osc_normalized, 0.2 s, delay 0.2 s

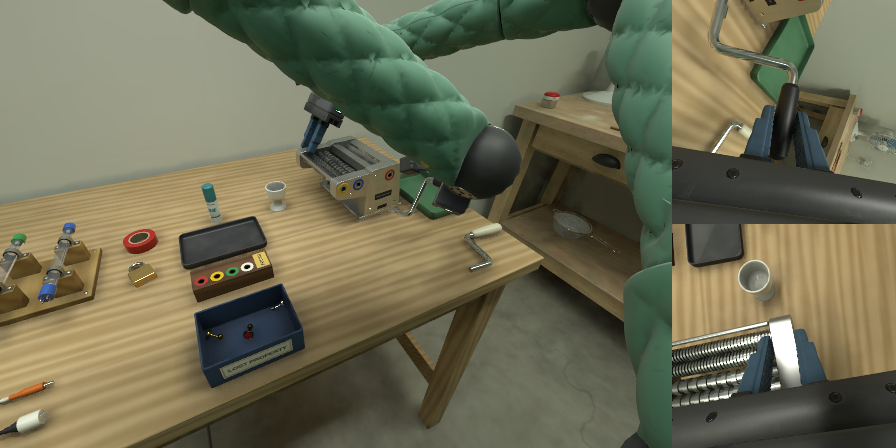R 870 -193 129, -11 49 -86, 97 22 0, 24. L 565 -396 146, 68 -43 -59, 34 -53 77, 22. Camera 146 -32 439, 76 -24 -60, -31 -95 0

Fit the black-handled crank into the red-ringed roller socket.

[0.000, 0.001, 0.000, 0.000, 0.000, 0.000, 0.99, 0.001, -0.003, 0.002, -0.016, -0.012, -0.017, 0.99]
